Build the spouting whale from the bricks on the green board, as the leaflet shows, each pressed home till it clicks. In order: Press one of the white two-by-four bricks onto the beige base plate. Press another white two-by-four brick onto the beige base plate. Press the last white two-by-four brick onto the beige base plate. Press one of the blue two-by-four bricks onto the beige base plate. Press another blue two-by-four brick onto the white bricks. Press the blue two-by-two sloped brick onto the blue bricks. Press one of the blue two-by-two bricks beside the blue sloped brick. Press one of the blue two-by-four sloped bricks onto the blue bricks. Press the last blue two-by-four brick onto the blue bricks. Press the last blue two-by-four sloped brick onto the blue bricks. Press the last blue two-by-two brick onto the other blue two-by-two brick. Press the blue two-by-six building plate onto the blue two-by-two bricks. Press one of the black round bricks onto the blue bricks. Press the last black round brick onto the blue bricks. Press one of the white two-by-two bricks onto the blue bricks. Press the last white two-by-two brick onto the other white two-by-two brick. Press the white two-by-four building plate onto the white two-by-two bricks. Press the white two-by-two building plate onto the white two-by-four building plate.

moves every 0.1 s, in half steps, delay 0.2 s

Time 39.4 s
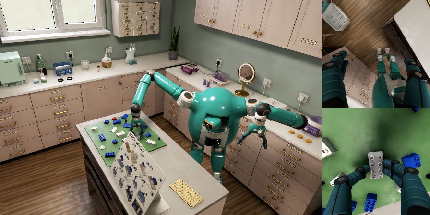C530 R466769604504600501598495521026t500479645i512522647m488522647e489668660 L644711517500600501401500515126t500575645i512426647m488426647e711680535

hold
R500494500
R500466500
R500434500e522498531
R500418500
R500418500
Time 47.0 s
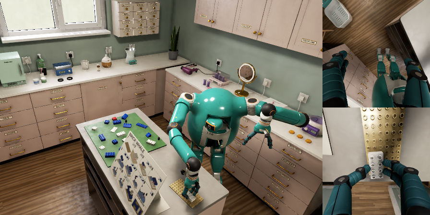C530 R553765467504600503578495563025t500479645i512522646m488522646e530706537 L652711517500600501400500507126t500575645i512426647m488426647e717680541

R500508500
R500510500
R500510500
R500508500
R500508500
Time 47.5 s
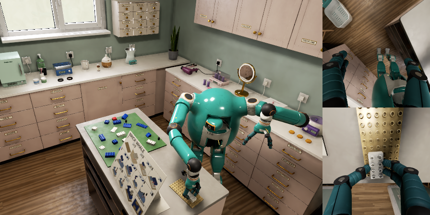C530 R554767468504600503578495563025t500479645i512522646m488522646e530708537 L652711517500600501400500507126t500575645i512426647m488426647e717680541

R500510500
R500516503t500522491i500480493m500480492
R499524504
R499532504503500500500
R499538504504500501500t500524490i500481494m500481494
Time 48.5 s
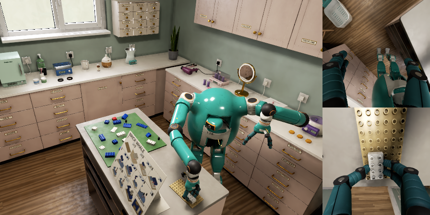C530 R554770468504600503578495563025t500479645i512521646m488521646e531709537 L652712518500600501400500507126t500575645i512426647m488426647e717680541

hold
R500518503503500500500t500518494i500486496m500486496
R500506500501500498500t500506498i500495499m500495499
R500500500t500499500i500501500m500501500
R500496500t500498500i500502500m500502500
R500494500t500497500i500503500m500503500
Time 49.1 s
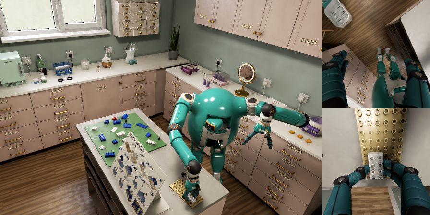C530 R554770468504600504578495563025t500479645i512521646m488521646e530708537 L652712517500600501400500507126t500575645i512426647m488426647e717680540

R500490500t500496500i500504500m500504500
R499474502t500487500i500512500m500512500
R496458507500504500500t500480500i500519500m500519500
R484446534500514500500t500474500i500525500m500525500
R467448565500524500500t500479500i500521500m500521500
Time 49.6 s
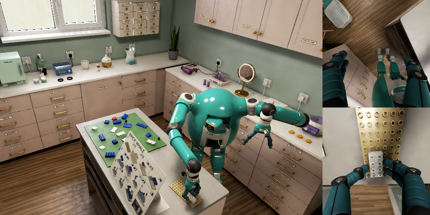C530 R554766468504600504578494563038t500472645i512527647m488527646e529707537 L652711517500600500400500507126t500575645i512426647m488426647e717680541

R451468593500528500500t500487500
R442490609500530500500e379496575
R439500619502532501500
R439502622503534500500
R439504622503534500500
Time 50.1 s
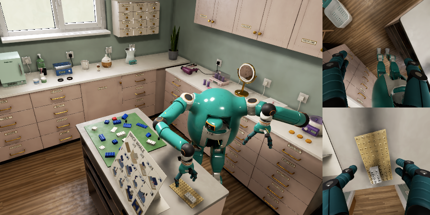C530 R545756486504600501589496545090t500446645i512553647m488553647e504704550 L652711517500600501400500507126t500575645i512426647m488426647e717680541

R437502620503534500500
R436502622503534500500
R437502623503534500500
R439502622503532500500
R439500622503532500500
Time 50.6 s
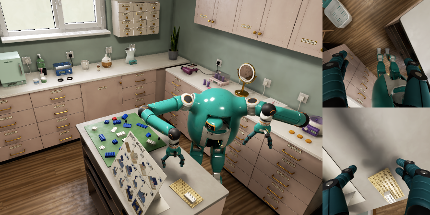C530 R530756515503600499598497519091t500445645i512554647m488554647e480698578 L652711517500600501400500507126t500575645i512426647m488426647e717680541

R439500619503534500500
R439500619503534500500
R439500619502532501500e539382622
R440500617502532501500
R441500616502534501500
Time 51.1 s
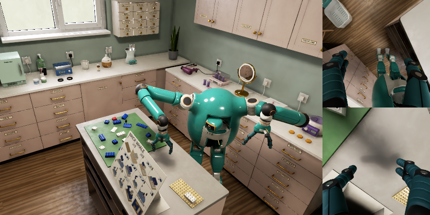C530 R512756551503600499599497485091t500445645i512554647m488554647e476674613 L652711517500600501400500507126t500575645i512426647m488426647e717680541

R442502612503532500500
R451504593503526500500
R465508565502518501500
R480514538502510501500
R489518519
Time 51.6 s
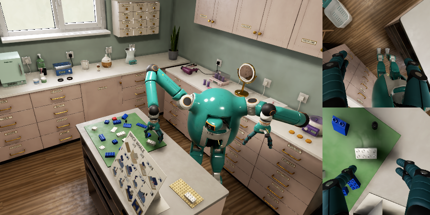C530 R497757580502600499590498458091t500445645i512554647m488554647e493650638 L652711517500600501400500507126t500575645i512426647m488426647e717680541

R496514507500502500500
R499506502
hold
hold
hold
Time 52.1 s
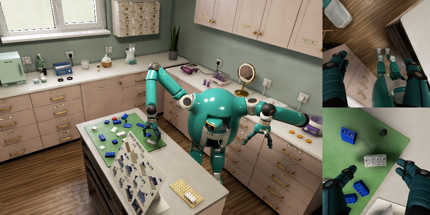C530 R494760586502600499588498453091t500445645i512554647m488554647e495649640 L652711517500600501400500507126t500575645i512426647m488426647e717680541

hold
L500500500
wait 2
R501526498t500512500i500493500m500492500
R501550498t500516500i500488500m500488500
R500546500m500488500
R498526499t500506500i500488500m500488500
R500512500i500488500m500488500
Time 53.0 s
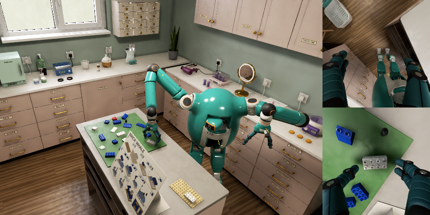C530 R494765586502600499588498453078t500454645i512549647m488548647e491651636 L652711517500600501400500507126t500575645i512426647m488426647e717680541

Rt500501500i500495500m500495500
Rt500499500i500495500m500501500
Rt500510499i500495499m500495499
Rt500519497i500488498m500487498
Rt500527494i500481496m500480496
hold
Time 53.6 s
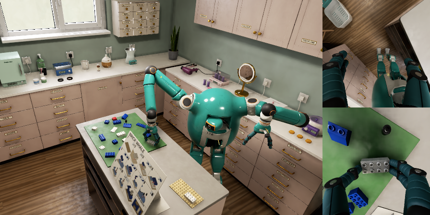C530 R494769586502600499588498453060t500460645i512537647m488537646e489652634 L652711517500600501400500507126t500575645i512426647m488426647e717680541

Rt500527493i500479495m500478495
R500496500m500478496
R500478500t500526494m500479496
R501460493
R512454462
R522458429
R532476400
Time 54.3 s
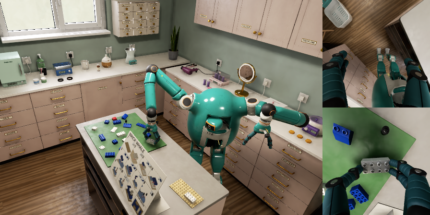C530 R494764585501600499588498453057t500462645i512536646m488536646e492650636 L652711517500600501400500507126t500575645i512426647m488426647e717680541

R538492384502504501500
R549500383500510500500
R559500387500512500500
R565500389500512500500t500525494i500480496m500480496
R569502390500512500500e476616381
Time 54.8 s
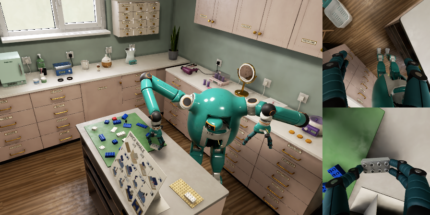C530 R502758562501600500587499451057t500462645i512536646m488536646e480665621 L652711517500600501400500507126t500575645i512426647m488426647e717680541

R574502394499514502500
R577500394497514500500
R575500396498512499500
R575502399500512500500
R577502397499512502500
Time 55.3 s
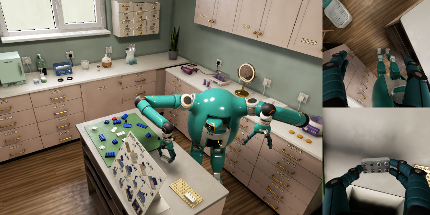C530 R522758530501600499579498439057t500462645i512536646m488536646e476694589 L652711517500600501400500507126t500575645i512426647m488426647e717680541

R575502396499512502500
R575500396497514500500e580518403
R575500396497514500500e589510410
R575500396498512499500e596506417
R573504399498512499500
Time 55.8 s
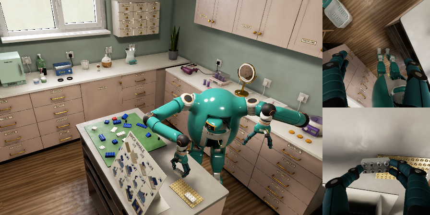C530 R542758501501600500572499430057t500462645i512536646m488536646e494706559 L652711517500600501400500507126t500575645i512426647m488426647e717680541

R564512412497510500500
R550516427497508500500
R528524456497506500500
R513528479
R502526494
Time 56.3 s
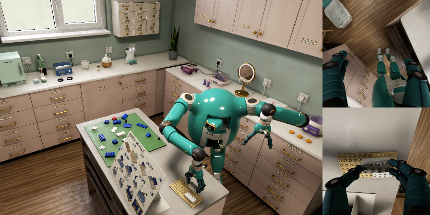C530 R560760477501600500564499423057t500462645i512536646m488536646e520707541 L652711517500600501400500507126t500575645i512426647m488426647e717680541

R498520499
R500514500
R500508500
hold
hold
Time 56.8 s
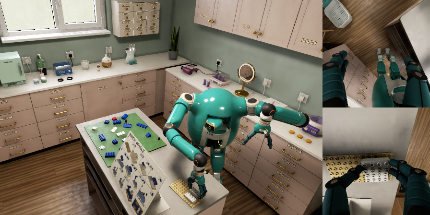C530 R561766474501600499563498422057t500462645i512536646m488536646e523709539 L652711517500600501400500507126t500575645i512426647m488426647e717680541

hold
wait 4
R495502496
R491506492
R492506493
R495506496
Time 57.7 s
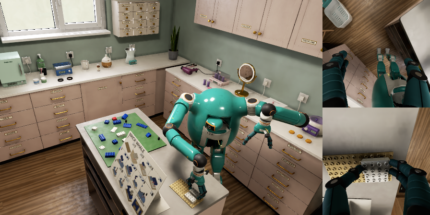C530 R561767473501600499563498422057t500462645i512536646m488536646e523710540 L652711517500600501400500507126t500575645i512426647m488426647e717680541

R498508499
R500510500
R499516502
R499524502502502501500
R497532503
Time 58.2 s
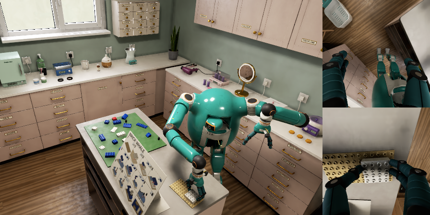C530 R560768473501600498563498422057t500462645i512536646m488536646e524711539 L652711517500600501400500507126t500575645i512426647m488426647e717680541

R496538505504500501500
R496538505
hold
hold
R499516502500500500500t500513498i500490499m500490499
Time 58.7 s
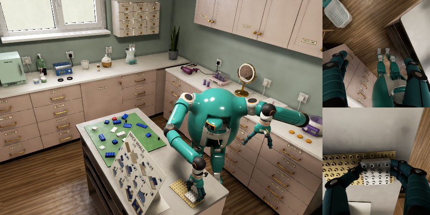C530 R560770473501600499563499422057t500462645i512536646m488536646e525711539 L652711518500600501400500507126t500575645i512426647m488426647e717680541

R500504500t500499500i500499500m500499500
R500498500t500498500i500501500m500501500
R500494500t500498500i500503500m500503500
R499492502t500497500i500504500m500504500
R500488500498500499500t500493500i500509500m500508500
R500474500t500485500i500515500m500515500
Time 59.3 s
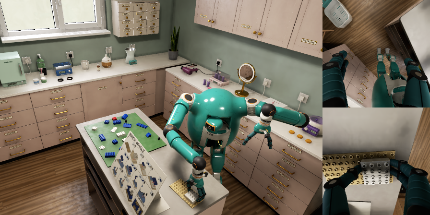C530 R560770473501600499563499422062t500459645i512538646m488538646e524711539 L652711517500600501400500507126t500575645i512426647m488426647e717680540

R496458505t500488500
R481446528t500492500m500509500e458470514
R464448559500502500500
R445466587502508501500
R433488604503516500500
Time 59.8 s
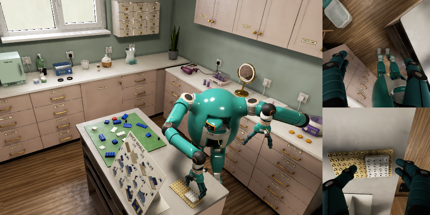C530 R559761475502600498563498422090t500446645i512553646m488553646e520707541 L652711517500600501400500507126t500575645i512426647m488426647e717680541

R426500608503526500500
R423502606501532498500
R419502605501536498500
R415502601503538500500
R410502597503538500500e431458610
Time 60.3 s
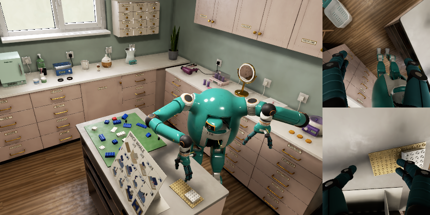C530 R541756501501600497548497412092t500445645i512554646m488554646e493705560 L652711517500600501400500507126t500575645i512426647m488426647e717680541

R408500593503536500500e441444616
R407500591503536500500
R407502591503536500500
R408502590503536500500
R407500588500536500500
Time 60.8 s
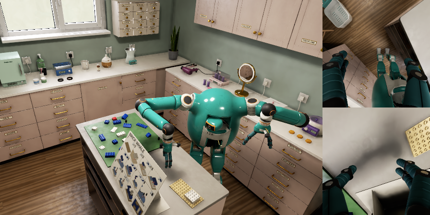C530 R517756527500600498516498401092t500445645i512554646m488554646e475693591 L652711517500600501400500507126t500575645i512426647m488426647e717680541

R405498590500536500500
R408498590500536500500
R405500590503538500500e542418574
R407500588503536500500
R407500588500536500500
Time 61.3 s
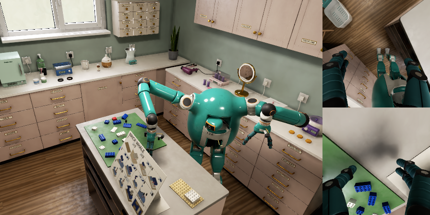C530 R492756552500600498482498402092t500445645i512554646m488554646e479666620 L652711517500600501400500507126t500575645i512426647m488426647e717680541

R405500590500536500500
R405500590502536501500
R407500588502536501500
R405500590502536501500
R407500588500536500500
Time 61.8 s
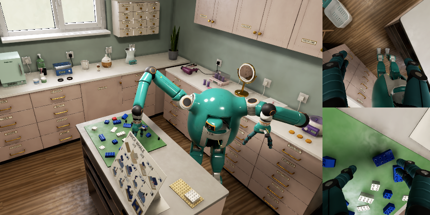C530 R467756576500600498450498413092t500445645i512554646m488554646e489653633 L652711517500600501400500507126t500575645i512426647m488426647e717680541

R409500585500534500500
R415502582502534501500
R432508566502526501500
R452510546502518501500
R472514526502510501500
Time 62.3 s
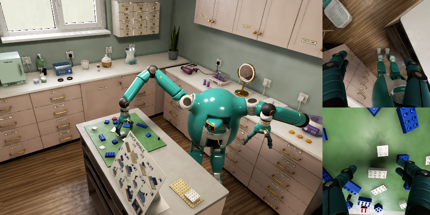C530 R442756600499600499424499435092t500445645i512554646m488554646e490653638 L652711517500600501400500507126t500575645i512426647m488426647e717680541

R487518512500506500500
R493512505
R499504502
hold
hold
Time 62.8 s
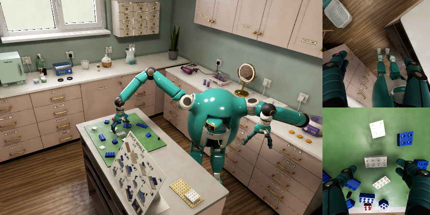C530 R435760607499600499418499442092t500445645i512554646m488554646e488657638 L652711517500600501400500507126t500575645i512426647m488426647e717680541

hold
hold
hold
R497526500t500511500i500491500m500491500
R497548500t500515500i500487500m500487500
R497546500t500513500i500487500m500487500
